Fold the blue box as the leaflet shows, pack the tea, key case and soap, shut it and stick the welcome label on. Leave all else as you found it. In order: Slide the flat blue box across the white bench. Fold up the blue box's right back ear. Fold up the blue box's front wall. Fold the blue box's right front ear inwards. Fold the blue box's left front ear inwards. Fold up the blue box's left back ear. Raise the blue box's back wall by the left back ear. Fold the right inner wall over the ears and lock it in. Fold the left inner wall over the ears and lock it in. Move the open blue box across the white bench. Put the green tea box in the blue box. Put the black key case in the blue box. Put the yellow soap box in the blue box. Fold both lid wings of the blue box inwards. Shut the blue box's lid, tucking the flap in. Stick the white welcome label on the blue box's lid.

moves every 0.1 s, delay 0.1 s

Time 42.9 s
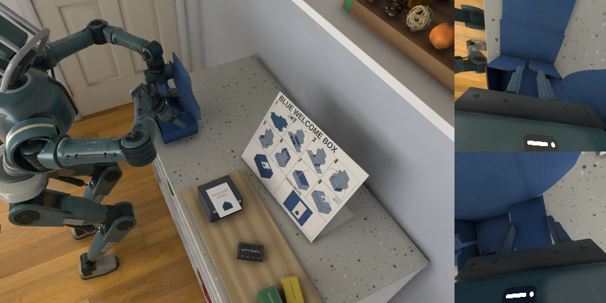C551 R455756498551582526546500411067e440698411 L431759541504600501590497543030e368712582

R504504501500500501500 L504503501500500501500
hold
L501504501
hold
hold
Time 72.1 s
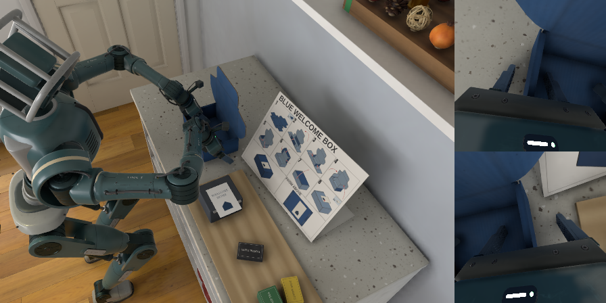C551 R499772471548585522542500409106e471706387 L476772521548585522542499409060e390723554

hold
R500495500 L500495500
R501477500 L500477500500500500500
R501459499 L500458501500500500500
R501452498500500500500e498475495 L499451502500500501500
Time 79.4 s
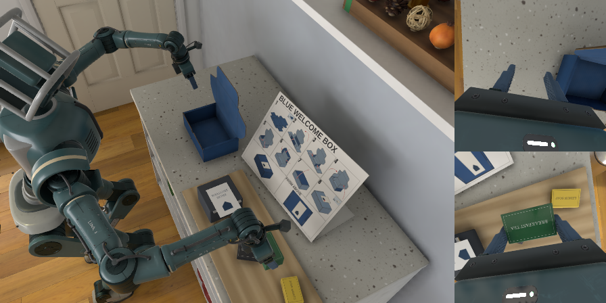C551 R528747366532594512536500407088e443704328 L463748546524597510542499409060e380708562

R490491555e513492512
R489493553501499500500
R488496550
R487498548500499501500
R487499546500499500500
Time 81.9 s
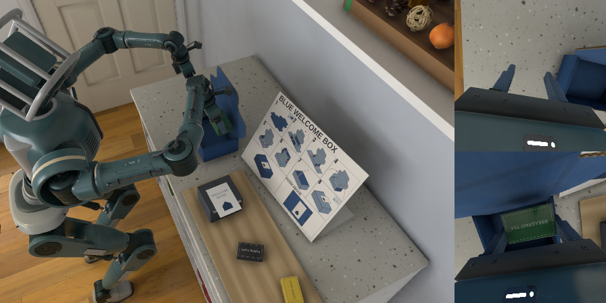C551 R491746490530594514541500409088e468696408 L463748546524597510542499409060e380709562

R486501543501499499500e486498542
R488501536
R493500520
R498499505
hold
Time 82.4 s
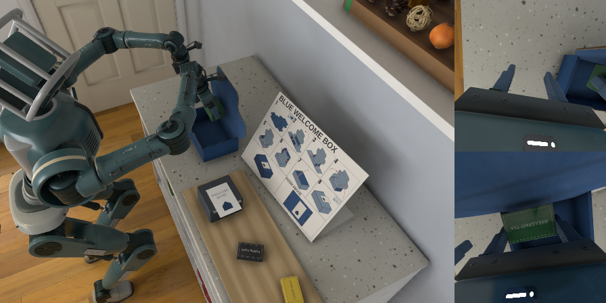C551 R486746504531594515542500409088e462696422 L463748546524597510542499409060e380709562

hold
R501513502
R501525503
R500533502
R500533501500500500500
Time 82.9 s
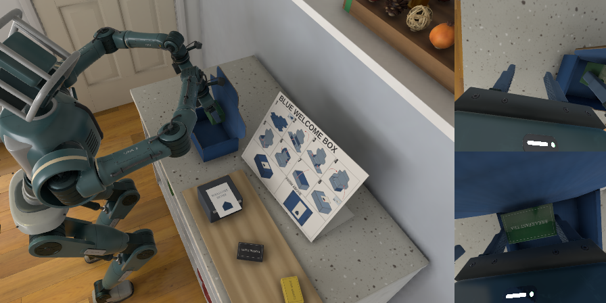C551 R487754505531594515542500409088e462699423 L463748546524597510542499409060e380709562

R500533500
R500531500e500513502
R500523500
R499514499
R499507499
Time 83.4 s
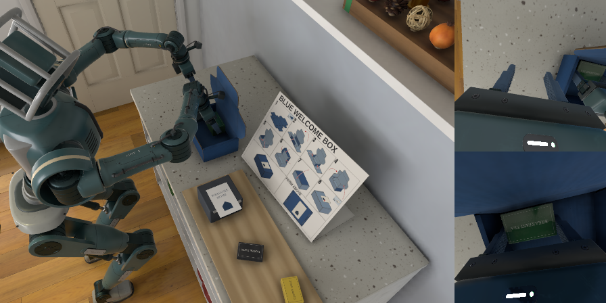C551 R487769505531594514542500409088e462707424 L463748546524597510542499409060e380708562

hold
hold
R501502500500500500510
R501502500500500500508
R500500500
hold
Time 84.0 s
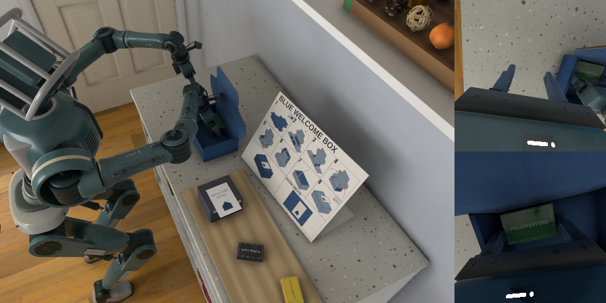C551 R487770505531594514542500409096e462708424 L463748546524597510542499409060e380708562

R500488500
R501469500
R501455499
R501452498e500474497
R504461485500502500500
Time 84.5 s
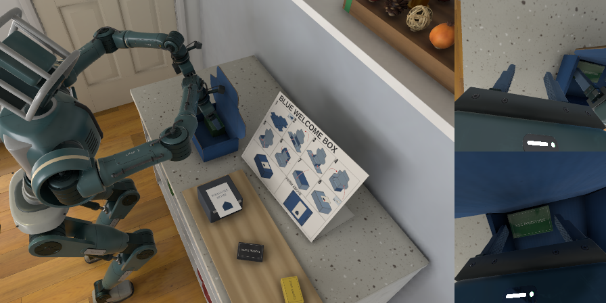C551 R487756505531594514542500409096e463700422 L463748546524597510542499409060e380708562

R508475463500505499500
R512487447500506499500
R514493441500507499500e513492445
R514496439500507499500e509492444
R514497439500507499500
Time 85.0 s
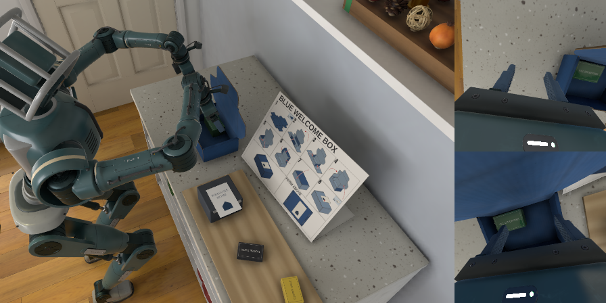C551 R492746481535593512533500406096e469694397 L463748546524597510542499409060e380709562

R514497439500507499500
R514497438500507499500
R514497438500507499500
R513497439499508499500e489500449
R513497440499508499500e485499450
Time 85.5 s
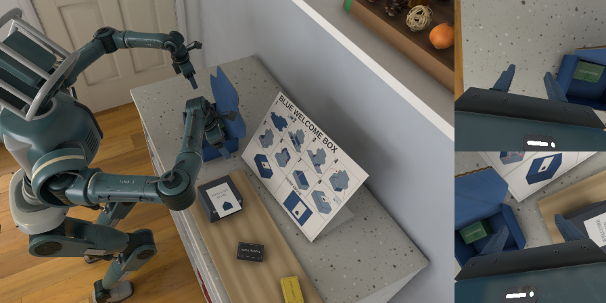C551 R500744448538592508520500402096e467695367 L463748546524597510542499409060e380708562

R514496439500507498500e482503452
R514496439500507498500e479505453
R514497439500507499500e477506458
R514498439499507499500e475506461
R513500439499507499500
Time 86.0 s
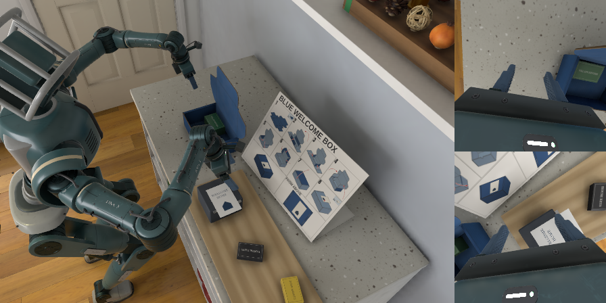C551 R507742415541591503507500400096e456697342 L463748546524597510542499409060e380709562

R513503440500508498500
R514507440500508498500
R514513441500507499500
R513521443499507499500
R511528452499507498500
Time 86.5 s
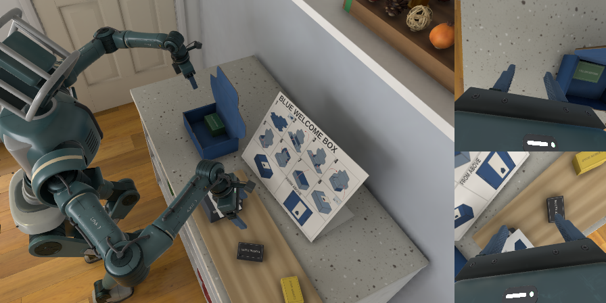C551 R514745386544590498495500400096e444702329 L463748546524597510542499409060e380708562

R508534465499505498500
R504528480
R501513492500501500500
R500502498
hold
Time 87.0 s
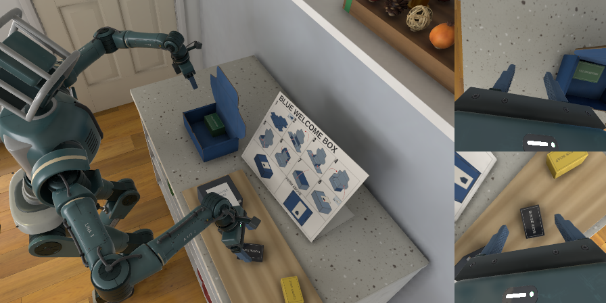C551 R518758370545589494487500401096e437706324 L463748546524597510542499409060e380708562

hold
R500509499500500500478
R501519497
R501524497
R500523498
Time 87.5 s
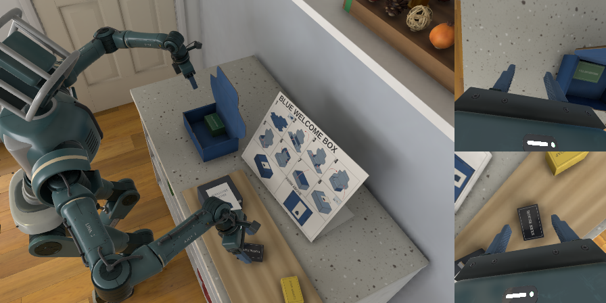C551 R518765369545589494487500401074e437707324 L463748546524597510542499409060e380708562

R500520499
R500516500
R500509500
hold
hold
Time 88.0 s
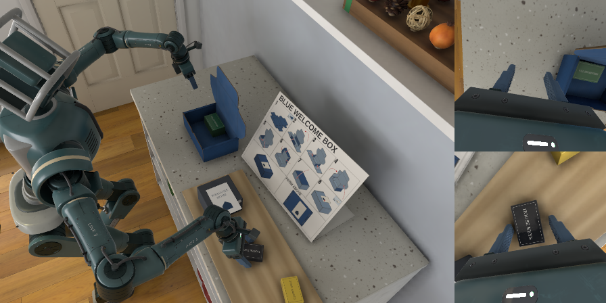C551 R518772368545589494487500401074e438708324 L463748546524597510542499409060e380708562

R499500500500500500464
hold
hold
hold
R500500500
